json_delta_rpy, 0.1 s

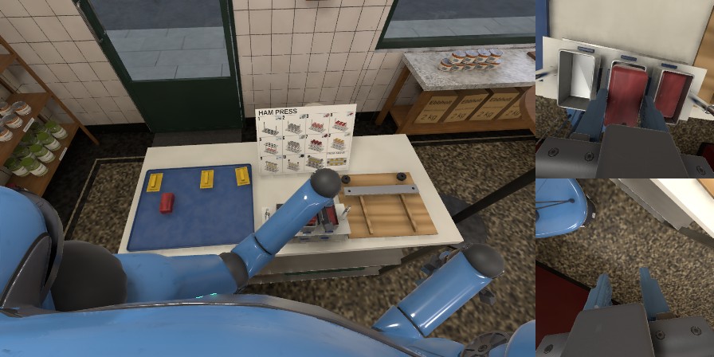R 316 -444 982, 0 0 -100, 87 -49 0, 40. L 452 -60 1051, 17 5 -98, 24 -97 0, 45. Base. Camera 99 13 1744, 54 10 -84, 19 -98 0

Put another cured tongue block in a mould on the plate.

{"left": {"position": {"x": -0.6, "y": -0.4, "z": -4.8}, "grip": 0.36}}
